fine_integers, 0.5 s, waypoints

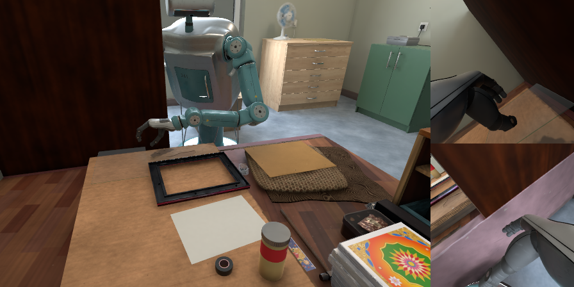R 308 -102 30, -20 81 -54, 91 -4 -40, 96, tips 15 -12 123, 21 106 124, 4 106 125. L 590 8 148, 33 -48 -81, -58 58 -57, 42, tips 15 -18 125, 21 -75 126, 4 -74 125. Camera 1338 709 616, -80 -41 -44, -46 89 2
30820,-10192,3042,-17287,-13373,-4752,9600,1502,-1200,12308,2122,10561,12426,404,10631,12533,59016,836,14849,-10538,26713,-9003,4176,1505,-1767,12479,2094,-7512,12558,406,-7374,12549

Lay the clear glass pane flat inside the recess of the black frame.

30819,-10192,3037,-17289,-13372,-4752,9600,1500,-1198,12309,2123,10560,12426,403,10630,12534,54234,-1233,13935,-8879,27465,-10693,2210,1505,-2925,12387,2092,-6315,12461,408,-6496,12451
